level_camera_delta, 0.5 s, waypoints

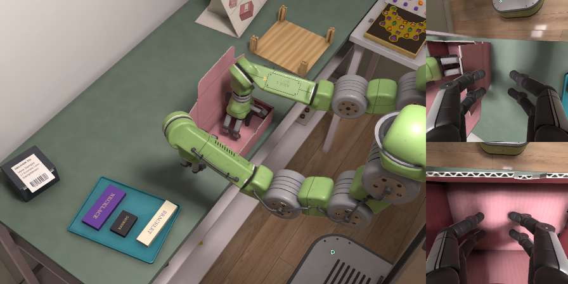R 120 1347 1078, -1 100 0, -51 0 -86, 43, tips 19 -30 147, 18 29 146, -18 31 147, -18 -29 147. L 6 1249 894, 23 90 36, -49 43 -76, 42, tips 19 29 146, 18 -28 146, -18 -29 147, -18 29 146. Base. Camera 1365, 2 80 60, 100 -3 0

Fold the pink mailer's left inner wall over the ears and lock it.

R503512499500500499505t500500500i500506502m500504501r500499501 L532509552480500513501t500500500i500499500m500500500r500500500 B500500500
